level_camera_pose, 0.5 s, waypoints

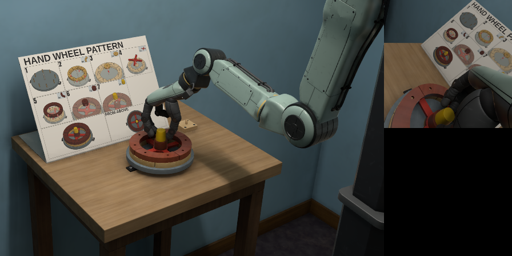R -40 761 1471, 0 100 0, -89 0 45, 32, tips 19 30 148, 31 82 150, 9 82 150, -14 48 80. Base. Camera 854, 3 45 89, 100 -6 0
R490690618500600500411500545032t500500500i500500500m500500500r500500500 B500500500

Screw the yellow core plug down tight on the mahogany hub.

R490690618500600500402500479033
